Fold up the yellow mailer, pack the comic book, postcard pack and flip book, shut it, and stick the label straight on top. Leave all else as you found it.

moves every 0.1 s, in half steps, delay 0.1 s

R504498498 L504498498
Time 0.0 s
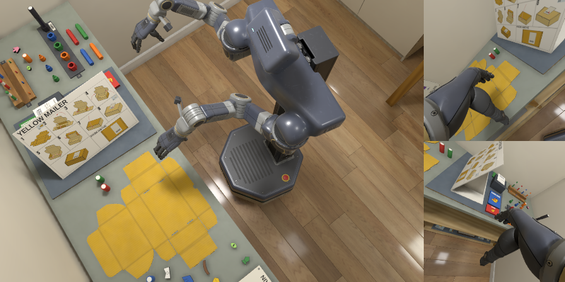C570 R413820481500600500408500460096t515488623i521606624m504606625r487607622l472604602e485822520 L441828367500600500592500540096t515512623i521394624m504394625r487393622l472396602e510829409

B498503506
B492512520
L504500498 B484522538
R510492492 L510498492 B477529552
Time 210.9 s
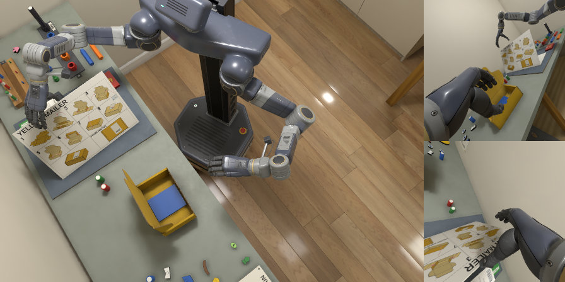C570 R328792390491599494475492404096t515485621i521608622m504610623r488610620l472607599e342793477 L489814340443582505581557491049t514485624i521421625m504421625r487421622l473418610e570824391

R395502538486520494500t500499500i501500500r500499500l500500501
R398508534486522494500i500499500m500499501e500514518
R404512529488522494500t500499500m500501500l500499501e500506512
R418520521494522496500m500499501
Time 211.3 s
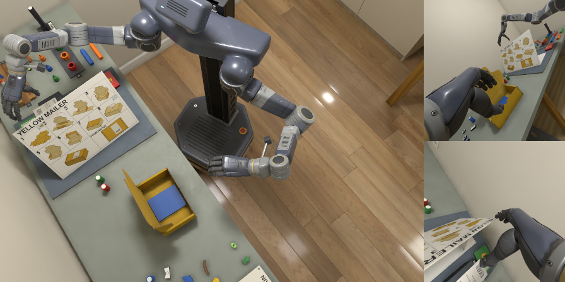C570 R304793397494599484460483410096t515485622i522608623m504610623r488610620l472608600e342797482 L489814340443582506581557491049t514485624i521421625m504421625r487421622l473418610e570824390

R434530513500522496500t500501500r500500501
R448544507502522496500
R456552507504520498500t500502501i500501500m500499500r500499501l500499500
R460558507504520498500i500500501m500499500
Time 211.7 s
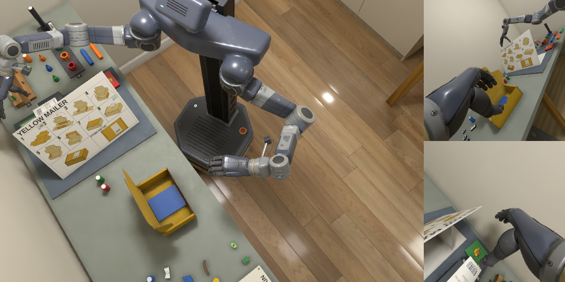C570 R289799400496598483445483418096t515485622i521608623m504609624r488610621l472607601e342799481 L489814340443582506581557491049t514485624i521421625m504421625r487421622l473418610e570824391

R462558505504520498500l500499501
R464560503504518498500i500498501e500516492
R464560501504518498500m500499501r500499500e500512490
R466562501506520496500
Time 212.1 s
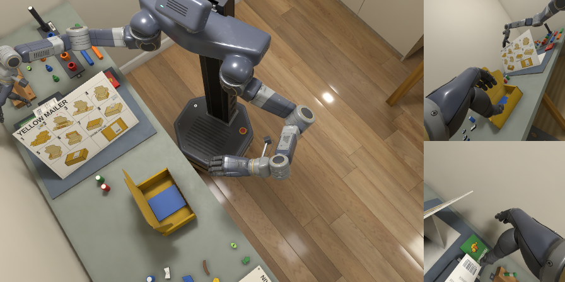C570 R280813401496599487434487426096t515487623i521607624m504608624r488609621l472606601e342803480 L489814340443582506581557491049t514485624i521421625m504421625r487421622l473418610e570824391

R468562500508520496500
R470562498508520498500i500499500m500499500
R472564498508520498500
R474564498508518498500
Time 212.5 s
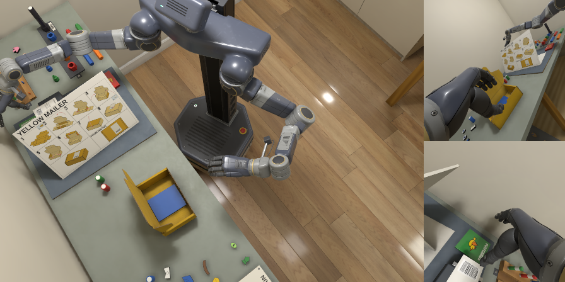C570 R272827401497600493423493437096t515487623i521607624m504607625r488608621l472605602e342806476 L489814340443582506581557491049t514485624i521421625m504421625r487421622l473418610e570824391

R478560498508516498500t500501500i500501499r500499501l500499501
R484548498506514498500t500505501i500499500m500499500
R490530498504510500500t500501500i500500501
R496514500t500504501i500499501
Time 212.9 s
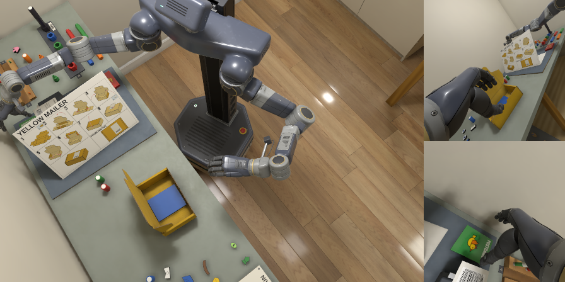C570 R267840400499600498416498447096t515488623i521606623m504607625r488607622l472604602e343808470 L489814340443582506582557491049t514485624i521421625m504421625r487421622l473418610e570824391

Rt500498499i500499501
R502498502500500500500t500498500i500500501
hold
hold
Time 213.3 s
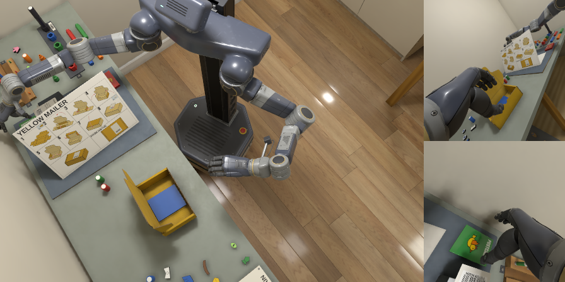C570 R266842400499600500414499448096t515489623i521605624m504606625r488607622l472604602e343809469 L489814340443582506581557491049t514485624i521421625m504421625r487421622l473418610e570824391

R502510500i500502499m500501500l500501500
R504526500500498500500t500498500i500503499m500502500r500502499l500502499
R506546498e502518504
R506558498500498500500m500502499
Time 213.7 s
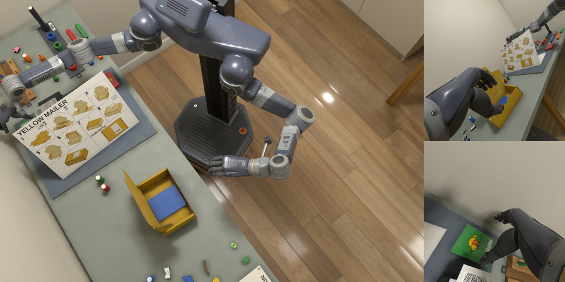C570 R267845400499600500415499448096t515487623i521604625m504607625r488607622l472604602e343810469 L489814340443582506581557491049t514485624i521421625m504421625r487421622l473418610e570824391

R506558502i500502499l500501499
R508550504
R510540508
R512532508l500503498
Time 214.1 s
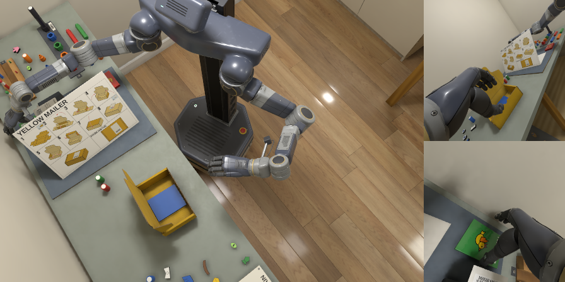C570 R268857400499600500415499447096t515486622i521606624m504609624r488609621l472604602e344816470 L489814340443582506581557491049t514485624i521421625m504421625r487421622l473418610e570824391

R510526508
R508524506t500501500i500503499m500499501r500499500l499502499
R504518504
R502514502
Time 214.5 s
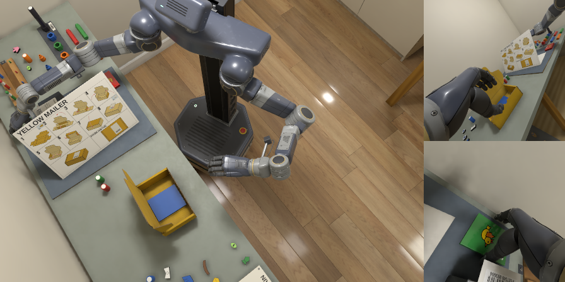C570 R270863401499600500415499447096t515486622i521605625m504609624r488609621l472605602e345821473 L489814340443582506581557491049t514485624i521421625m504421625r487421622l473418610e570824391

hold
hold
R502498502t500503501i500496501m500496500r500497501l500498501
hold
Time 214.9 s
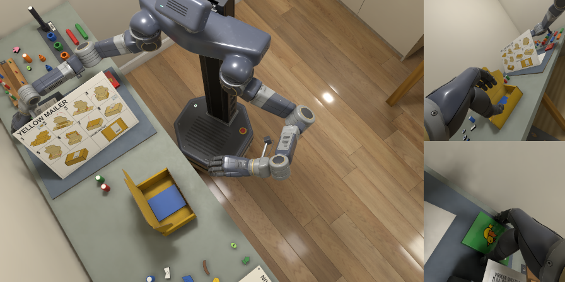C570 R270865401499600500415499447096t515487622i521607624m504608625r488608621l472605602e345822473 L489814340443582506581557491049t514485624i521421625m504421625r487421622l473418610e570824391

Rt500506502i500496501m500496500r500497500l500497502
Ri500496500m500495500r500495500l500499501
R502498502t500508502i500496502m500499501r500492500l501494503
Rt500505500i500495500m500496500r500497500l501500500
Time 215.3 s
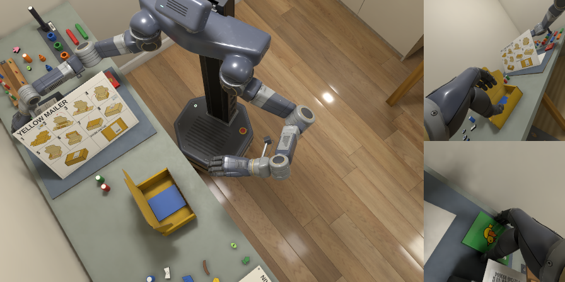C570 R270865401499600500415499447094t515492624i521601625m504602625r488602622l472602603e345822473 L489814340443582506581557491049t514485624i521421625m504421625r487421622l473418610e570824391

Rt500503500i500494500m500495500r500495500l500497501
R502500502t500498500i500499500m500495500r500495500l500499501
Ri500503500m500495500l500501500
Rm500495500r499500500l500503498
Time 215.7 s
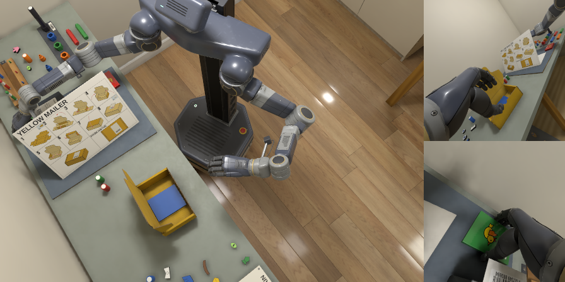C570 R270866401499600500415499447090t515493624i521598625m504597625r488596622l472599605e345822473 L489814340443582506581557491049t514485624i521421625m504421625r487421622l473418610e570824391

Rm500495500l500501500
R502498502t500504501i500497500m500499500r500499500l500494503
Rt500512502i500493501m500499500
Rt500519503i500490502m500497500
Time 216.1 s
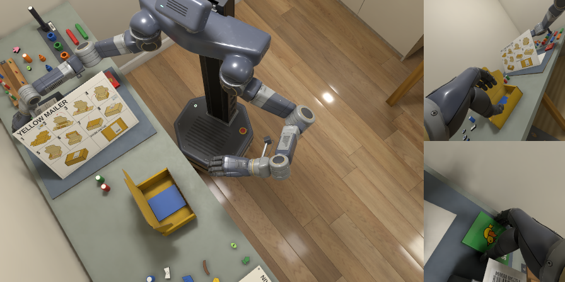C570 R270865401499600500415499447090t516492624i521599625m504596625r487596622l472598606e345822473 L489814340443582506581557491049t514485624i521421625m504421625r487421622l473418610e570824391

Rm500494500r500497500
Rt499516502i500492501m500492500l500498501
Rr500496501
Ri500492501r500496501
Rt498516502
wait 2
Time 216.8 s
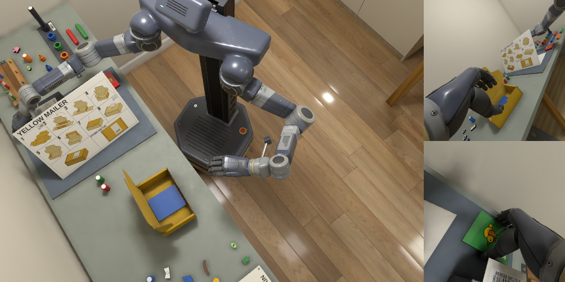C570 R270865401499600500415499447086t516495625i521596626m504596625r487596622l472593608e345822473 L489814340443582506581557491049t514485624i521421625m504421625r487421622l473418610e570824391

hold
hold
R502500502
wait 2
R498490498
R494478494
R490458492
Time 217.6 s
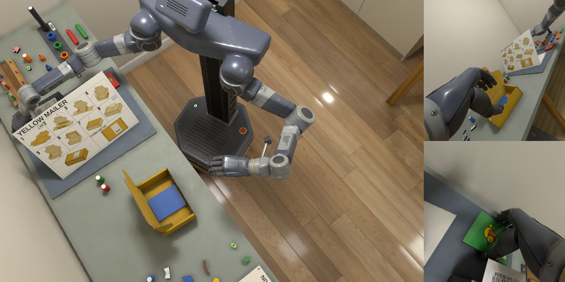C570 R270864401499600500415499447086t515495625i521596626m504596625r487596622l472593608e345822473 L489814340443582506581557491049t514485624i521421625m504421625r487421622l473418610e570824391

R488442494
R494424496e492454486
R500414500e494452498
R510416506498496502500
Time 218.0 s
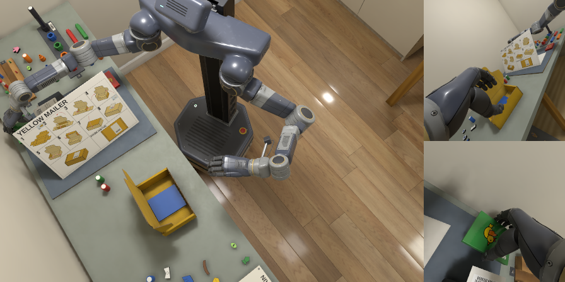C570 R268851399499600500415499447086t515495625i521596626m504596625r487596622l472593608e344815470 L489814340443582506581557491049t514485624i521421625m504421625r487421622l473418610e570824391

R518422512498492502500
R532420520496484504500
R548416527492476506500
R559414535490474508500
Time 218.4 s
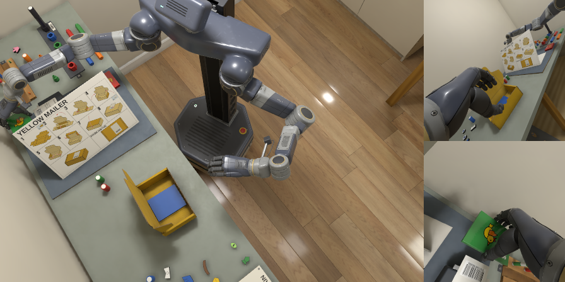C570 R273834402496600497420495440086t515495625i521596626m504596625r487596622l472593608e342809475 L489814340443582506581557491049t514485624i521421625m504421625r487421622l473418610e570824391

R563412537492472508500e503490564
R567414535492470508500
R571414535492468508500
R572416531492470506500
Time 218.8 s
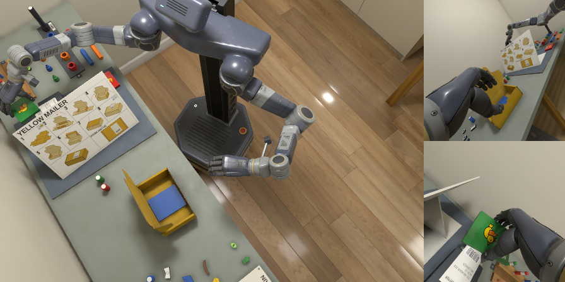C570 R286815409491599489436486425086t515495625i521596626m504596625r487596622l472593608e343808489 L489814340443582506581557491049t514485624i521421625m504421625r487421622l473418610e570824391

R572416527492470506500
R578420521492472506500e504480528
R586428513494474506500
R596444503496476504500
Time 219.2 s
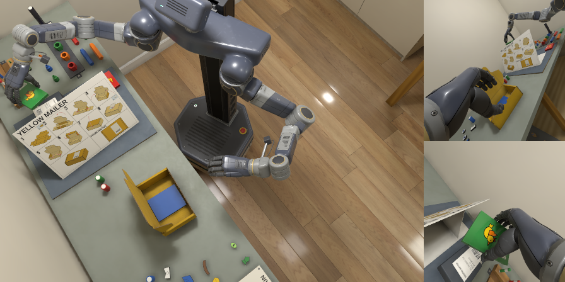C570 R302798413488598482454478414086t515495625i521596626m504596625r487596622l472593608e345806497 L489814340443582506581557491049t514485624i521421625m504421625r487421622l473418610e570824391

R602460490498478502500
R604474472502484500500e496482488
R603484460504488500500e494480480
R603492456504490500500e494478474
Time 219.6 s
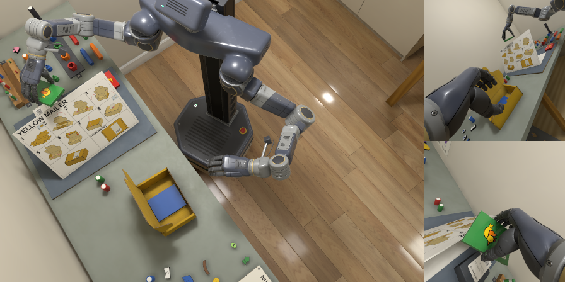C570 R324790409489597480467477408086t515495625i521596626m504596625r487596622l472593608e344803497 L489814340443582506582557491049t514485624i521421625m504421625r487421622l473418610e570824391

R603496454502492500500
R603500454502494500500
R601502454504494498500e493472452
R601504452506494498500e495464446
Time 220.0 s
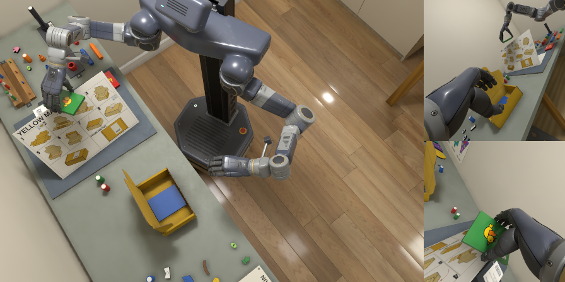C570 R346790399489598482472479406086t515495625i521596626m504596625r487596622l472593608e343798490 L489814340443582506581557491049t514485624i521421625m504421625r487421622l473418610e570824391

R599508453506496498500e499460440
R599508451506498500500e501470422
R597510451506498500500e507482404
R597512449506496498500
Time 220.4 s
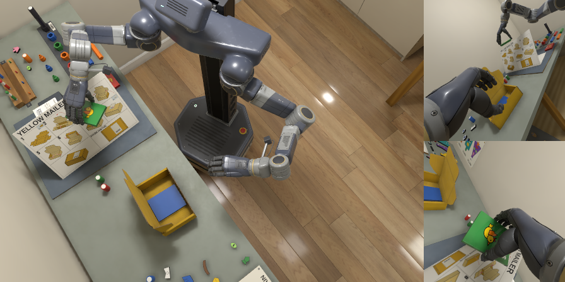C570 R368792388490599486475484405086t515495625i521596626m504596625r487596622l472593608e342790476 L489814340443582506581557491049t514485624i521421625m504421625r487421622l473418610e570824391

R595514447506496498500
R595514447506496498500
R595516447506496498500
R593516447506496498500e543470415
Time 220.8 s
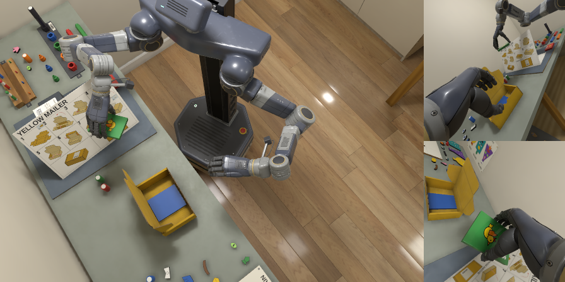C570 R389795375492599491477490403086t515495625i521596626m504596625r487596622l472593608e347785455 L489814340443582506581557491049t514485624i521421625m504421625r487421622l473418610e570824391

R591518445506496498500e547476419
R591520443504494498500e553486419
R589522443504492498500e557492423
R587524443504488498500e561500427
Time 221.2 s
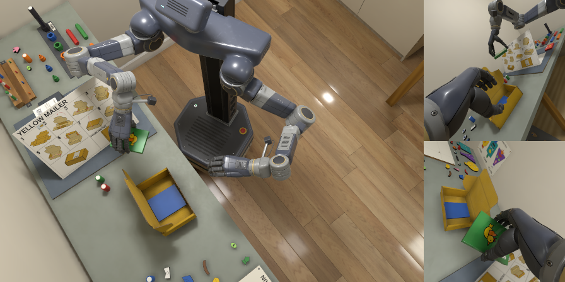C570 R409800362494600496481495402086t515495625i521596626m504596625r487596622l472593608e357780437 L489814340443582506581557491049t514485624i521421625m504421625r487421622l473418610e570824391

R585528443504486500500e561508433
R575538439504482498500e555516443
R561548433502476498500
R543560431500470498500
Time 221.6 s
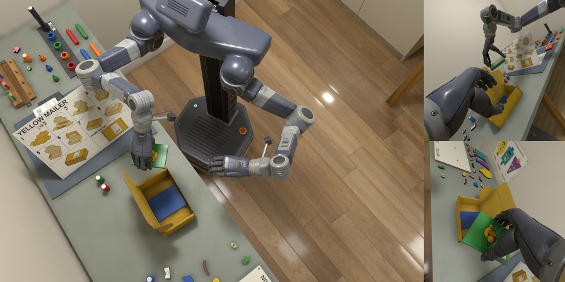C570 R427808348495600499493499400086t515495625i521596626m504596625r487596622l472593608e370780422 L489814340443582506581557491049t514485624i521421625m504421625r487421622l473418610e570824391

R529570432500466496500
R517576438500464496500t498515502i499493501m501493500r501497500
R513576442500462496500
R509576446500460496500e522552484
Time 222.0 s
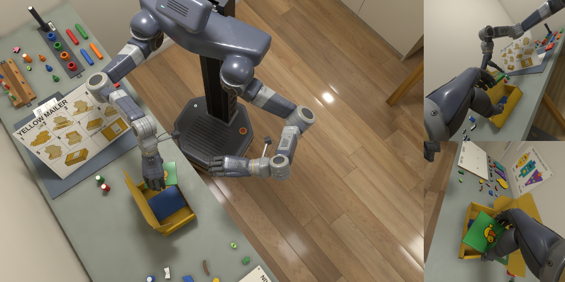C570 R433823333497600500518500402086t515495625i521596626m504596625r487596622l472593608e377792415 L489814340443582506581557491049t514485624i521421625m504421625r487421622l473418610e570824391

R503576446498462496500
R495570450498464496500
R491564456498466496500
R490546468498476496500
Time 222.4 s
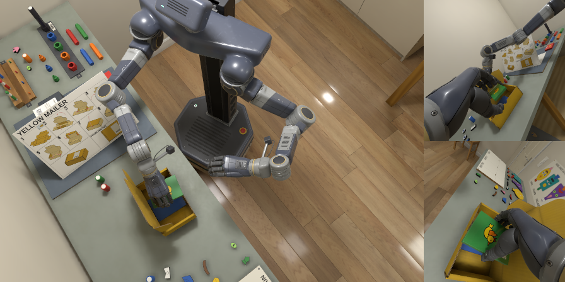C570 R435839321499600500545500411086t515495625i520596626m504596625r488596622l472593608e383802411 L489814340443582506581557491049t514485624i521421625m504421625r487421622l473418610e570824391

R492528482498486498500
R496510494
R498500502498498500500
Rt500515502r500496500
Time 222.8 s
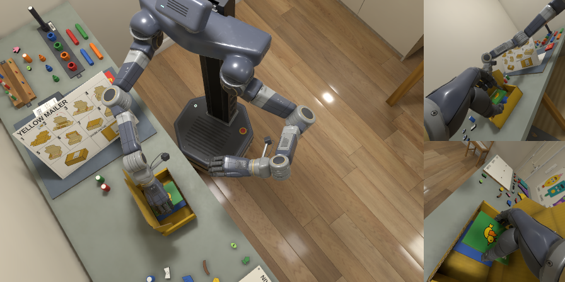C570 R434845317501600499553499415086t515495625i520596626m504596625r488596622l472593608e387807409 L489814340443582506581557491049t514485624i521421625m504421625r487421622l473418610e570824391

hold
hold
hold
R498498504
R498496506
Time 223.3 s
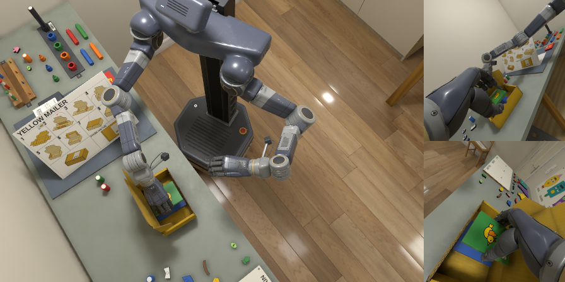C570 R433845317501600499554499416086t515495625i520596626m504596625r487596621l472593608e387807409 L489814340443582506581557491049t514485624i521421625m504421625r487421622l473418610e570824391

hold
R498498504
hold
hold
R498508502500498500500
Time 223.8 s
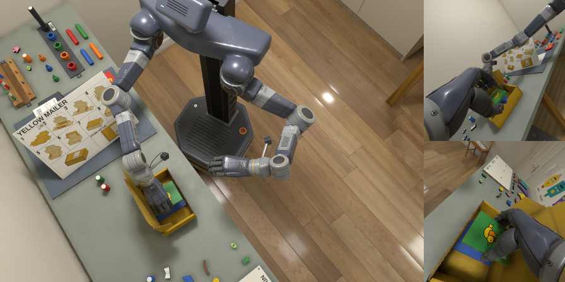C570 R433845317501600499553499416086t515495625i520596626m504596625r487596621l472593608e387807410 L489814340443582506581557491049t514485624i521421625m504421625r487421622l473418610e570824391

R498522500500496500500
R498540502500496500500
R500552504
R498554502
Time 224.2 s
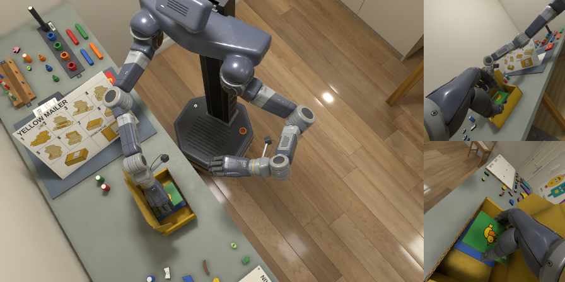C570 R433850317501600499555499417086t515495625i520596626m504596625r487596621l472593608e388810410 L489814340443582506581557491049t514485624i521421625m504421625r487421622l473418610e570824391

R498546502e502518504
R498532504
R496520502
R496516502
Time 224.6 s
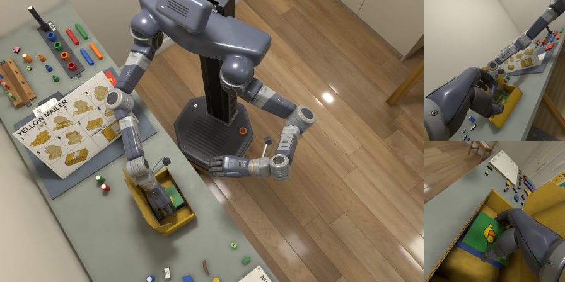C570 R433861317500600499556499417086t515495625i520596626m504596625r487596621l472593608e388814410 L489814340443582506581557491049t514485624i521421625m504421625r487421622l473418610e570824391

R498514502t500511502i500495501m500495500r500497501
Rt500504501i500498500m500498500r500499500
Rt500499500i500501500m500501500r500501500l500501500
Rt500498500i500502500m500502500r500503500l500502499
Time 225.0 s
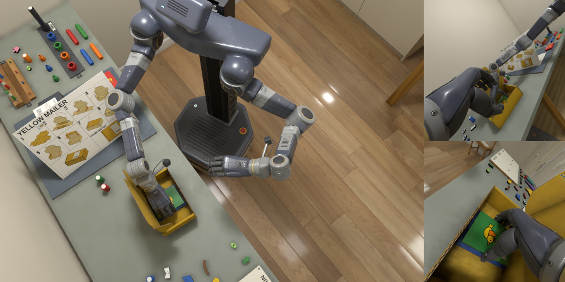C570 R432864317500600499556499417087t516494625i521596626m504596625r487596622l472593608e388816410 L489814340443582506581557491049t514485624i521421625m504421625r487421622l473418610e570824391

Rt500498499i500504500m500504500r500504500l500503499
Rt500497499m500505500r500505500l500505498
Rt500494497i500507498m500509499r500510499l499513494
Rt500496498i500506498r500508499
